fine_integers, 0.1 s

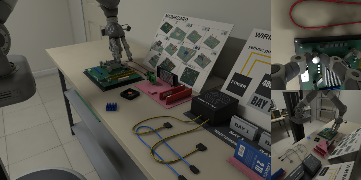R 599 227 60, 0 -17 -99, -4 -98 17, 11, tips 0 -19 175, 30 103 173, 0 16 178, -30 98 175. Camera 143 -760 434, 44 76 -47, 86 -51 -2
59902,22651,5968,29683,-616,-1,1124,0,-1874,17544,3034,10269,17318,0,1581,17772,-3034,9763,17463

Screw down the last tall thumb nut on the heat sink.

59916,22585,5955,29671,-603,4,0,0,-1675,17495,3034,10354,17288,0,1280,17672,-3034,9673,17526
